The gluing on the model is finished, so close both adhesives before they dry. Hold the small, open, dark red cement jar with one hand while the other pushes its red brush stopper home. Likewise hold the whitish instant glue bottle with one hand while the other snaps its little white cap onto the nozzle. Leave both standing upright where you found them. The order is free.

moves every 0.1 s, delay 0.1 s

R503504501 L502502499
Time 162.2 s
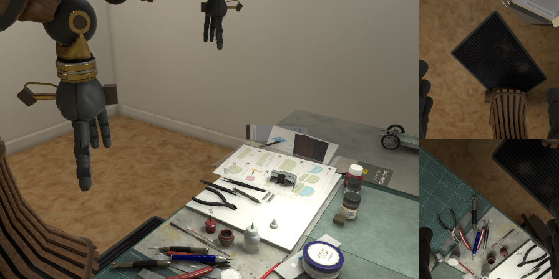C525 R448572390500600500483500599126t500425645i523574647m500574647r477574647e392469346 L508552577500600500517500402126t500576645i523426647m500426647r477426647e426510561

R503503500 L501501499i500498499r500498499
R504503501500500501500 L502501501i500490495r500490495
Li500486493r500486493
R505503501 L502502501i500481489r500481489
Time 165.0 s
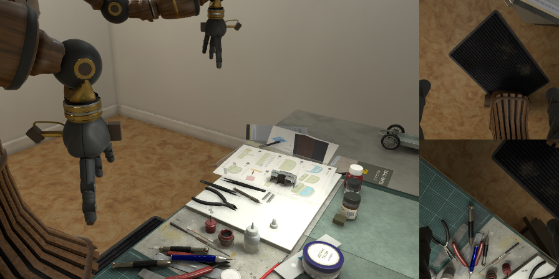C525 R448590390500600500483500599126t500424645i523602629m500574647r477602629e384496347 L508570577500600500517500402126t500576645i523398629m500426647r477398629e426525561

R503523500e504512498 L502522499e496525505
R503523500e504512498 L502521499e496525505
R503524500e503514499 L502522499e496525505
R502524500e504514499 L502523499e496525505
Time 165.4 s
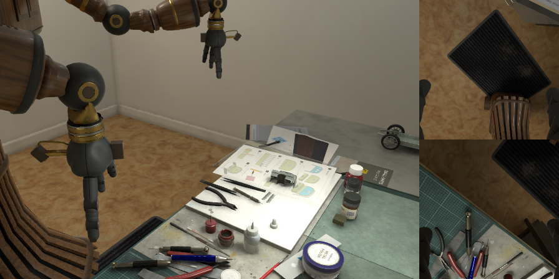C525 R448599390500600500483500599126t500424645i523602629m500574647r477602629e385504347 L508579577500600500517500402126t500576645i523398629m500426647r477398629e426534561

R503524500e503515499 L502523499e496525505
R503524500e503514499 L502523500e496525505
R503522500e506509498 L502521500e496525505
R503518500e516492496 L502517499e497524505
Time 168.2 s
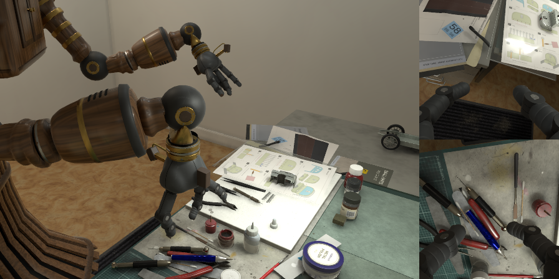C525 R490607392499600503564499577045t500465645i523602629m500528647r477602629e406562379 L515587537552571453453477415047t500537645i523398629m500472646r477398629e406571550

R529498501500516500500t500505499i500501500m500500501r500501500 L507500474493511486500t500487498i500504503m500515496r500504503
R528498501499516500500t500505500m500504501 L506501474494510487500t500496500i500499500m500497500r500499500
R528499501499516500500t500503501 L507501474494510487500
R528499501500515500500 L507500474493510486500
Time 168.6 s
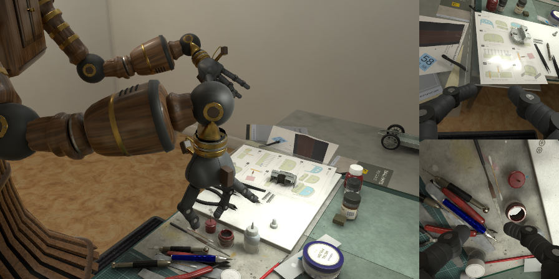C525 R502605392499600502581500558038t500470644i523602630m500525646r477602630e418562388 L518586525556554437435481426037t500530644i523399630m500476645r477399630e404572548

R529499500500515500500m500501500 L507499474493510486500m500496501
R529499500500516500500 L507500474493511487500
R529498501500516500500 L508500474494511487500
R527499501500515500500 L508500475494510487500
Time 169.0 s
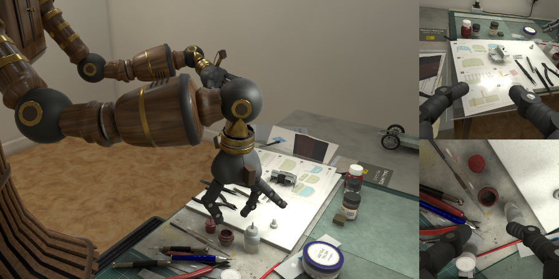C525 R514603393499600503593500536038t500471645i523601630m500527646r477601630e430558396 L520584513554535423421489440045t500532645i523398629m500469647r477398629e405571546

R525500501500513499500 L507500475494509488500
R521500500500510499500 L506501480495508490500
R514500500500507500500 L505501487496505493500
R508501499500504500500 L503501493498502497500
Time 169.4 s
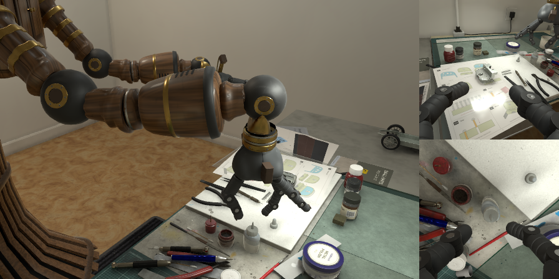C525 R523602393500600504598500519038t500471645i523601631m500527646r477601630e440551402 L522583503548520414413499451045t500532645i523398629m500469647r477398629e410567545

L502501497500501499500
hold
hold
R503503499
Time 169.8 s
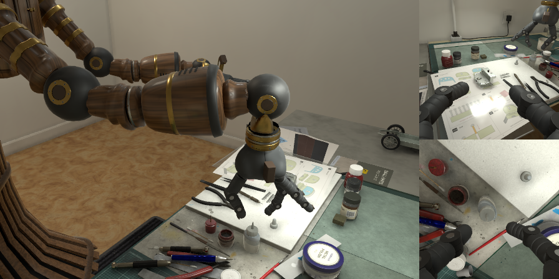C525 R524602393500600504599500517038t500471645i523601631m500527646r477601630e441550403 L523583502547518414412500452045t500532645i523398629m500469647r477398629e411566545

hold
R504503499
R505504498 L502504499
R505505498 L503505499
L503504499
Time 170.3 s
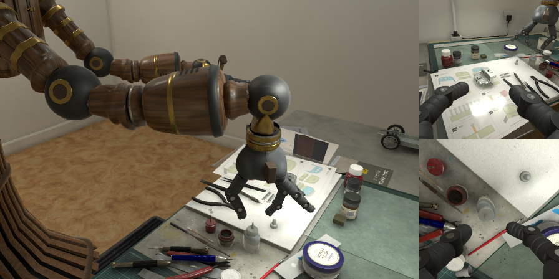C525 R524602393500600504599500517038t500471645i523601631m500527646r477601630e442549403 L523583502547518414412500452045t500532645i523398629m500469647r477398629e411566545

hold
L502502499
hold
R502505499
R500512499
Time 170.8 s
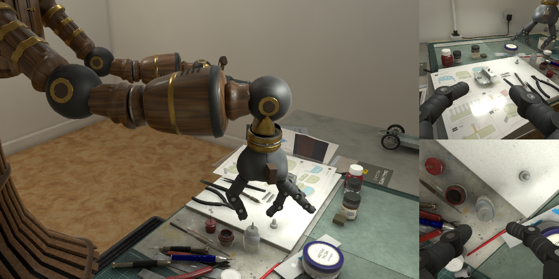C525 R524603393500600504599499517038t500471645i523601631m500527646r477601630e442549403 L523584502547518414412500452045t500532645i523398629m500469647r477398629e412566545

R499520499499500500500
R500523499
R501522499
R503517499
